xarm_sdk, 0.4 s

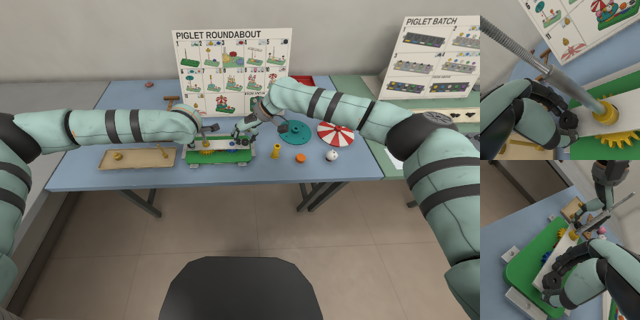R 549 -9 56, 0 0 -100, -3 100 0, 30, tips 13 18 104, 20 61 106, 6 61 106. L 538 180 57, 0 0 -100, -85 -53 0, 30, tips 12 -18 104, 20 -61 105, 5 -61 105. Base. Head 1 46. Camera 171 2 517, 54 1 -84, 2 -100 0
right.set_servo_cartesian([548.9, -8.7, 55.9, 179.9, -0.1, -178.3])
right.set_gripper_position(318)
right.move_thumb(12.6, 18.0, 104.4)
right.move_index(19.8, 60.8, 105.7)
right.move_middle(5.6, 60.8, 105.7)
left.set_servo_cartesian([538.5, 180.1, 57.1, -179.9, -0.1, -57.7])
left.set_gripper_position(318)
left.move_thumb(12.3, -18.2, 104.4)
left.move_index(19.8, -60.6, 105.4)
left.move_middle(5.0, -61.3, 105.4)
base.move(0.0, 0.0, 0.0)
head.move(1.0, 46.0)

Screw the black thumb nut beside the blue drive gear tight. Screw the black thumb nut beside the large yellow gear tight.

right.set_servo_cartesian([549.0, -9.2, 56.4, 179.9, -0.1, -178.4])
right.set_gripper_position(258)
right.move_thumb(12.8, 22.0, 104.4)
right.move_index(19.8, 54.8, 105.7)
right.move_middle(5.6, 55.8, 105.7)
left.set_servo_cartesian([538.6, 180.4, 55.4, -180.0, 0.0, -57.7])
left.set_gripper_position(256)
left.move_thumb(12.3, -23.2, 104.4)
left.move_index(19.8, -55.6, 105.4)
left.move_middle(5.0, -56.3, 105.4)
base.move(0.0, 0.1, 0.0)
